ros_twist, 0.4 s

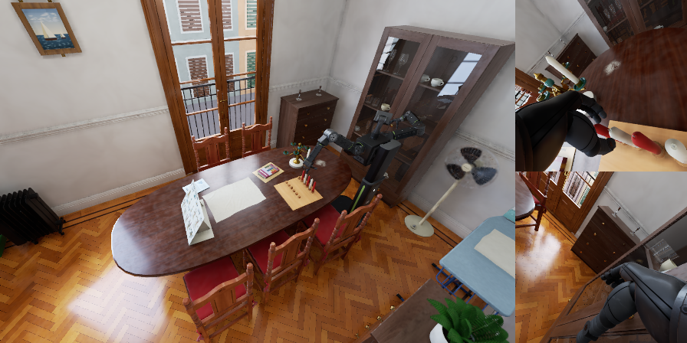R 215 -644 343, 0 0 -100, 100 0 0, 81, tips 13 -10 103, 18 89 104, 3 90 105, -11 90 102, -24 88 86. L 239 549 169, 0 0 -100, -65 76 0, 34, tips 12 -17 104, 20 -62 105, 5 -63 106, -8 -34 55, -18 -33 50. Base. Camera -795 1778 1497, 63 -41 -66, -52 -85 3

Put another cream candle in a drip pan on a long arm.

right_twist: {linear: {x: 0.000, y: 0.000, z: 0.000}, angular: {x: 0.00, y: 0.00, z: 0.00}}
right_gripper: {position: 0.081}
right_thumb: {thumb_x: 0.000, thumb_y: 0.000, thumb_z: 0.000}
right_index: {index_x: 0.000, index_y: 0.000, index_z: 0.000}
right_middle: {middle_x: 0.000, middle_y: 0.000, middle_z: 0.000}
right_ring: {ring_x: 0.000, ring_y: 0.000, ring_z: 0.000}
right_little: {little_x: 0.000, little_y: 0.000, little_z: 0.000}
left_twist: {linear: {x: 0.001, y: -0.001, z: -0.018}, angular: {x: 0.00, y: 0.00, z: 0.00}}
left_gripper: {position: 0.034}
left_thumb: {thumb_x: 0.000, thumb_y: 0.000, thumb_z: 0.000}
left_index: {index_x: 0.000, index_y: 0.000, index_z: 0.000}
left_middle: {middle_x: 0.000, middle_y: 0.000, middle_z: 0.000}
left_ring: {ring_x: 0.000, ring_y: 0.000, ring_z: 0.000}
left_little: {little_x: 0.000, little_y: 0.000, little_z: 0.000}
cmd_vel: {linear: {x: 0.000, y: 0.000}, angular: {z: 0.000}}
